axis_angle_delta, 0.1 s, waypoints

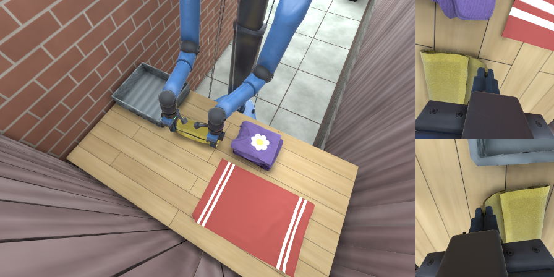R 540 -106 65, 16 2 -99, -98 -11 -16, 6. L 513 126 66, 16 2 -99, 98 11 16, 4. Base. Camera 846 314 977, -35 -23 -91, -50 87 -3

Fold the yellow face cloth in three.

right position: -1.6 -0.2 0.4; rotation: 0.12 -0.99 0.00 5.5; gripper: 0.7
left position: -1.6 -0.2 0.3; rotation: 0.12 -0.99 0.00 5.5; gripper: 0.1
base: 0.0 0.1 0.0
